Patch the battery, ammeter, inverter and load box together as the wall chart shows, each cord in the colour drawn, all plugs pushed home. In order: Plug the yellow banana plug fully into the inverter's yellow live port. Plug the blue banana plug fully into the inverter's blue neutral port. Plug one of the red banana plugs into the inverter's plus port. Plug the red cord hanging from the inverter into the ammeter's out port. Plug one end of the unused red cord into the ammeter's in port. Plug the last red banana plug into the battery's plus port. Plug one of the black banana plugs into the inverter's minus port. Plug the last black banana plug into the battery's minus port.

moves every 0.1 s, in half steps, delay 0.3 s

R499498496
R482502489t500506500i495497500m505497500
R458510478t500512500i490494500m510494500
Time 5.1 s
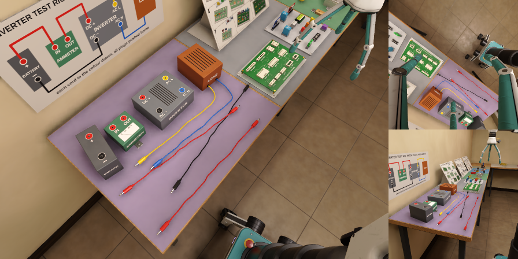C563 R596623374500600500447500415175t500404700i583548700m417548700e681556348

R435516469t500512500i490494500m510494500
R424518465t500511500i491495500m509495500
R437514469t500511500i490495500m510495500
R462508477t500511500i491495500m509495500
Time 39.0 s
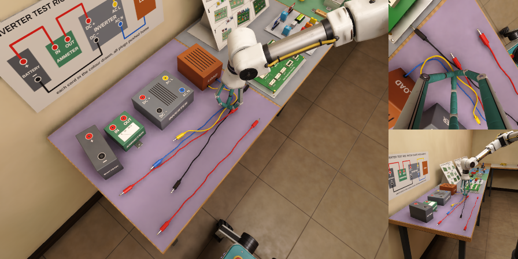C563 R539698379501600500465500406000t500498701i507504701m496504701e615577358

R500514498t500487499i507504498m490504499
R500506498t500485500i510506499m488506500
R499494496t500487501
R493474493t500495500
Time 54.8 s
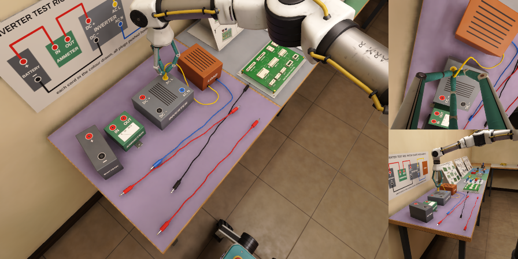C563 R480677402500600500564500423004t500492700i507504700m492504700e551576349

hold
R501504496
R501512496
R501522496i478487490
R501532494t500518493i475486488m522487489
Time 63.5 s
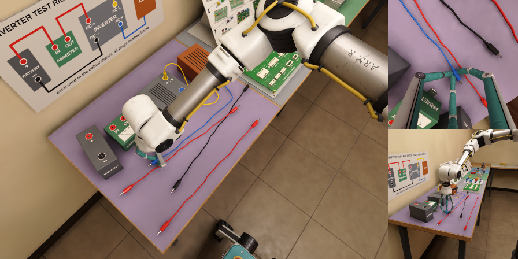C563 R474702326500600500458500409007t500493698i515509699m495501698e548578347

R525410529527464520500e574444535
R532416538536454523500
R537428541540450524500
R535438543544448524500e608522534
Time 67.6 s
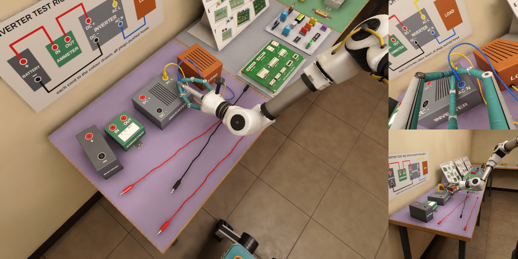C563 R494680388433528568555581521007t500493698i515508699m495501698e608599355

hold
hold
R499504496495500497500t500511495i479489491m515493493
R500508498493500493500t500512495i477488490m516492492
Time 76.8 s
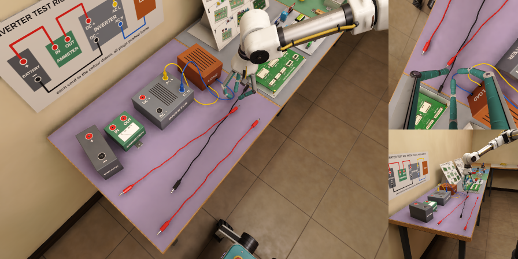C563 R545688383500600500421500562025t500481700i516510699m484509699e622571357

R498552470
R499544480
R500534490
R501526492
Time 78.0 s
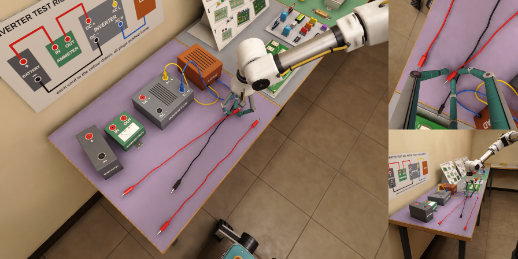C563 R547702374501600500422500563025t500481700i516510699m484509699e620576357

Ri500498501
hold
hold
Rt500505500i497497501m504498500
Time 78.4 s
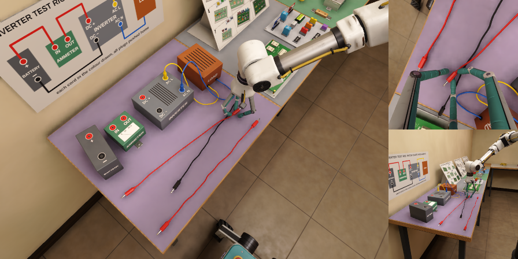C563 R547703374500600500422500563025t500481700i516510699m484509699e620577357

hold
Rt500505500i496498500m504498500
Rt500505500i495497500m500499500
Rt500505500
Rt500501500
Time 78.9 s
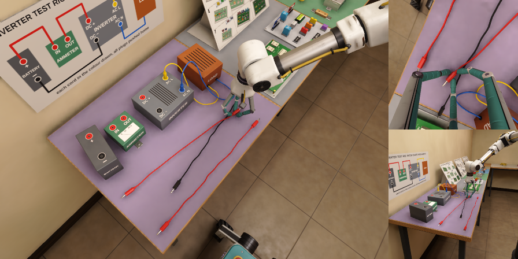C563 R547703374500600500422500563019t500486700i515509700m487508700e620577357

hold
Rm500499500
Ri495497500
hold
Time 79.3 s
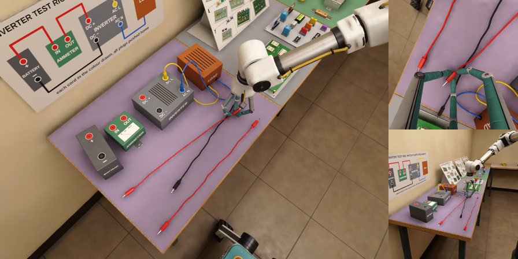C563 R547703374500600500422500563018t500488700i515509700m486508700e620577357

hold
Ri495496500
hold
Ri494496500
Ri494496499
Ri498498499
Rt500505498i493495497m507496498
Rt500509497i488493496m511494496
R506500499t500509497i486492496m512493496
R506490499t500509497i485491495m512493495
R504474499t500510497i484490495m513492495
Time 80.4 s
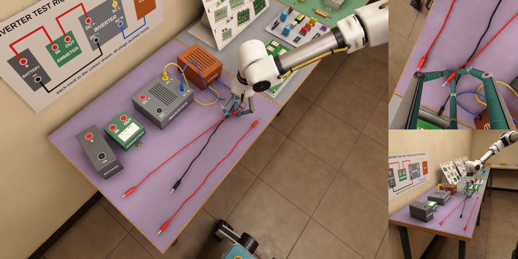C563 R546703374500600500422500563016t500489699i514509699m487508700e620577357

R496454499t500511496i485490494
R479430497503506508500m512491495
R457406496511518517500
R435398496517530530500
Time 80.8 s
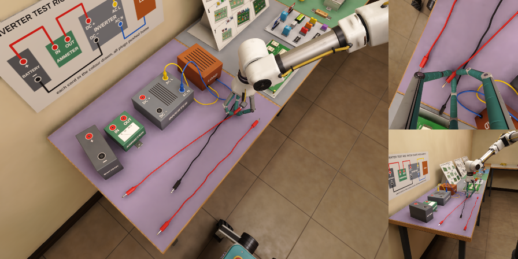C563 R547700374501600500422500563012t500490699i512508700m490508699e622576357

R420404494520540541500
R410418495520546552500
R408434496519548558500
R408446496515546560500
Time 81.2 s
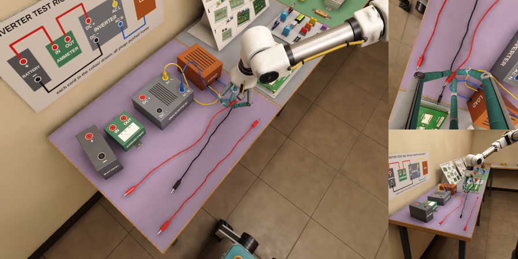C563 R537685374487599508433485572012t500490699i512508700m490508699e628573355

R408456496512546563500
R408464496508544566500
R408472496506542568500
R406478496503538570500
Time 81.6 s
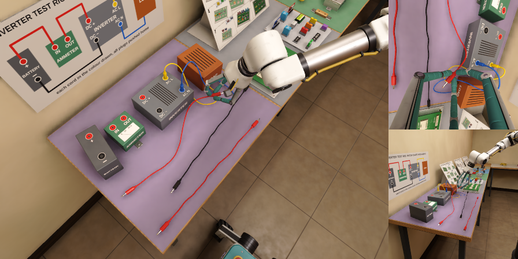C563 R520675375460588525464460584012t500490699i512508700m490508699e633576353

R404482494501534573500
R412488495498528565500
R430492494498520553500e475556498
R445494496498514541500
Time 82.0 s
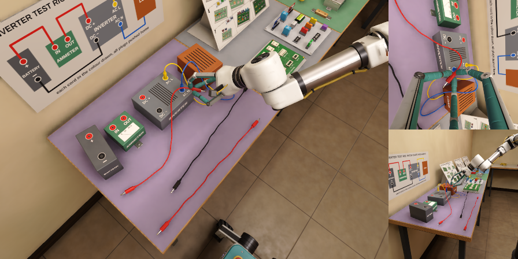C563 R503669376437568539502452588012t500490699i512508700m490508699e631585352

R455496497499510535500
R455498495499508531500e488560486
R453498497497508531500e495590468
R449498500497508531500e500618449
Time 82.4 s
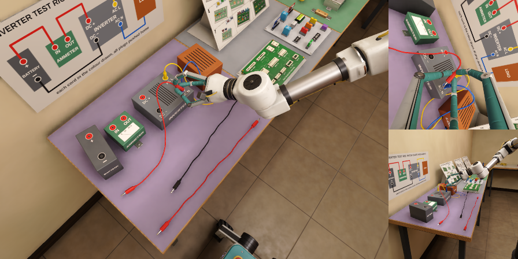C563 R491668376426550544523457587012t500490699i512508700m490508699e626594352

R448502502497508531500e500638431
R446504506497508533500e493648416
R446506506497508533500e483654399
R441512511497508531500e461656387
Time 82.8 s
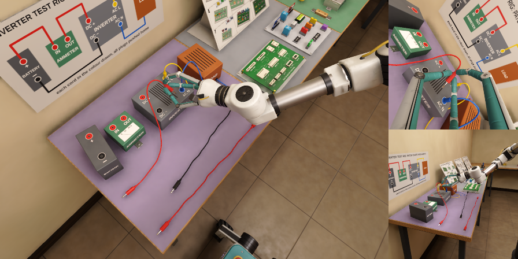C563 R482667376420538546533465587012t500490699i512508700m490508699e625611345

R425522513498508529500e430658369
R421534516498508525500e404646361
R433544514e404618373
R457542511e424580398
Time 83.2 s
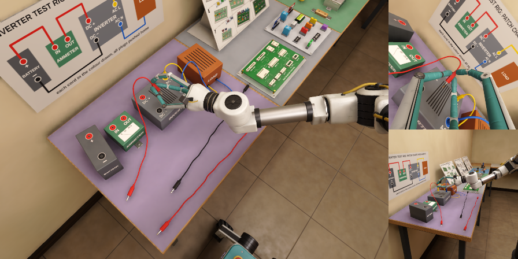C563 R473668377416526548541473587012t500490699i512508700m490508699e622630333

R479526505e451548432
R490510501
hold
hold
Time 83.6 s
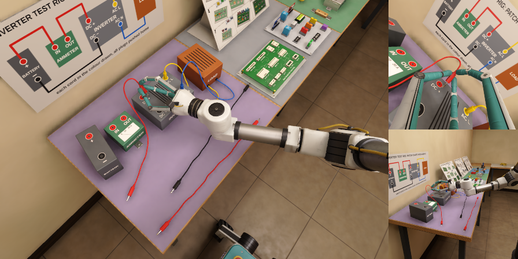C563 R462675380416520550546477586012t500490699i512508700m490508699e606652310

hold
hold
hold
hold
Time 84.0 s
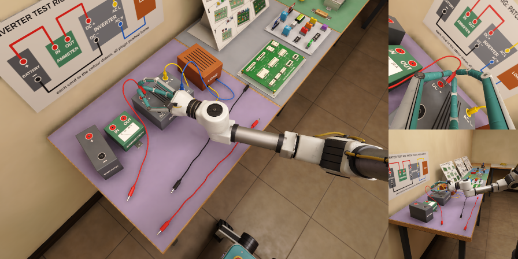C563 R461676380416520550546478586012t500490699i512508700m490508699e605653308

R500494498
hold
R499494496
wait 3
R493494491494500503500
R486494488491502507500e485510484
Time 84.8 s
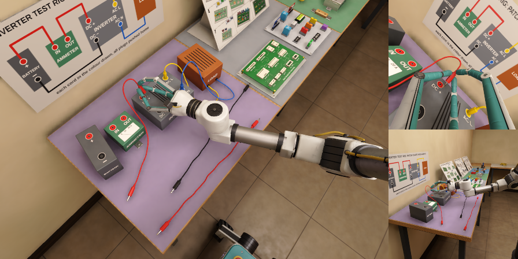C563 R461675380416519550546478586012t500490699i512508700m490508699e605653309

R486498490489502508500e478516473
R491506497489502508500e474520463
R496508503491502505500e477518465
R497510507493502505500e477516467
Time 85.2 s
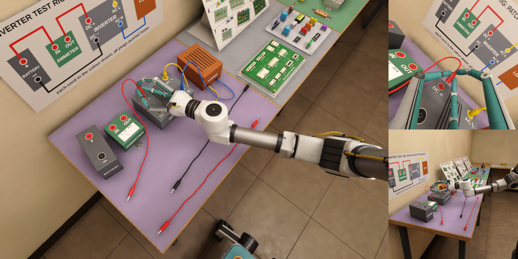C563 R460675379415519550547482586012t500490699i512508700m490508699e603654307

R497512505e477514469
R498512502e482510476
R505508495498500498500e506500501
R515506490495500495500e528488524
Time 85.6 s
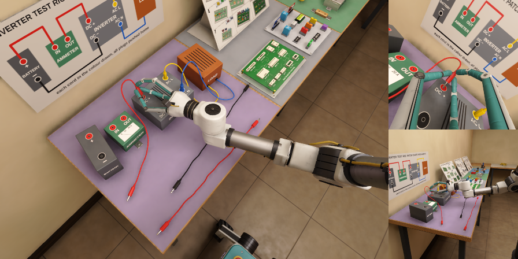C563 R459677380415519550548488587012t500490699i512508700m490508699e599657302

R515504490e531486530
R511502492497500496500e519490519
Re507494509
hold
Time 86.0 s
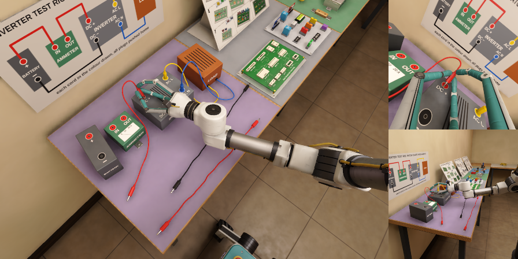C563 R460679379416521549548489587012t500490699i512508700m490508699e602656303

hold
hold
R497498496497500496500t500515494i480487491m516488492
R497504496495500491500t500516494i479487491m517487492e513478545
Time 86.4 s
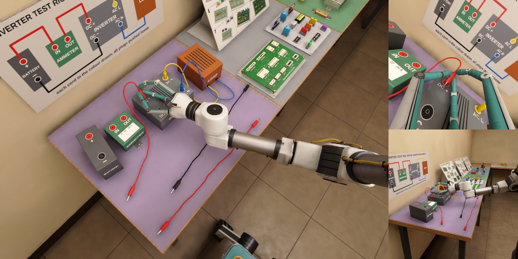C563 R461679379416522549548489587012t500490699i512508700m490508699e603655305

R498506498494500487500m517487492
R500510498492500485500
R502512498492500487500
R501510496494500489500e505476534
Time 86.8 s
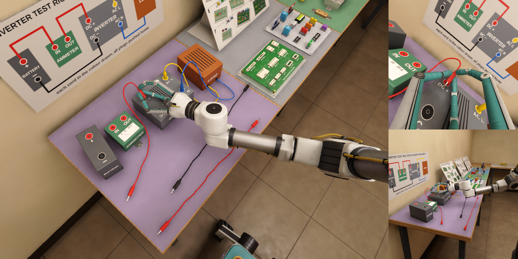C563 R461680379417526549548489587011t500490698i511508700m491509698e604653310

Re503488518
R501502496497500496500
hold
hold
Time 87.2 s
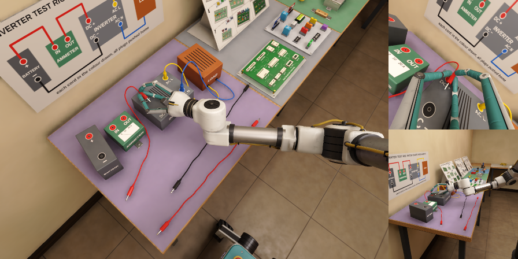C563 R461682379419533548547489588008t500491698i509506699m494510698e605649316

hold
hold
hold
R500494498498500498500t500508497i490495496m506493497
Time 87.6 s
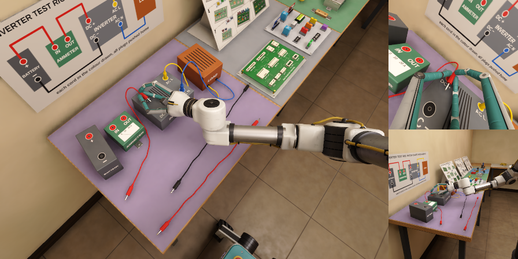C563 R461683379419534547547489588008t500490698i509505699m496510698e605648318

R498490498495500493500t500501500i500500501m501500500e501478530
R494482501487500478500t500499500i501500500m499500500e495440576
R492476503478500463500t500498500i501500500m499500500e480404612
R492474503470500450500t500498500i501501499m498500500e461380627
R495476505462500437500t500498500i502501500m498501500e433376617
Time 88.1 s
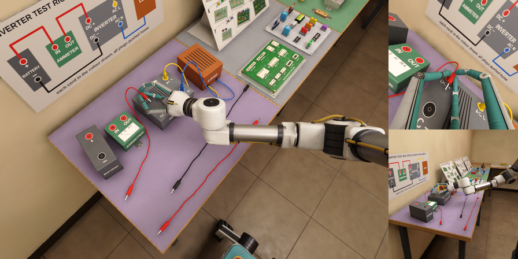C563 R461683379420537547547490588011t500490699i511506700m495511698e605644322

R495474505457500428500t500495500i504503500m493501500e400392590
R490472501452498422500t500495500i504503500m493499501e364404565
R485472496447498419500i503502500m494498501e328406540
R481472497447498419500m496498501e302400516
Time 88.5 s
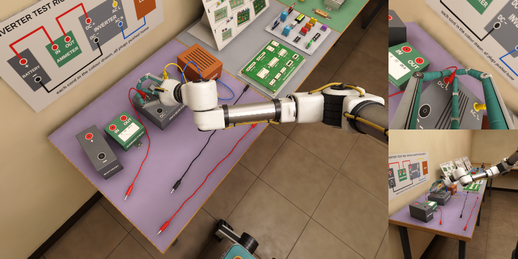C563 R460680381435565539545491589015t500487699i512507699m492512698e595626341

R483474494455498428500t500499500
R485478496463498441500
R490486498471500452500
R495488497479500467500
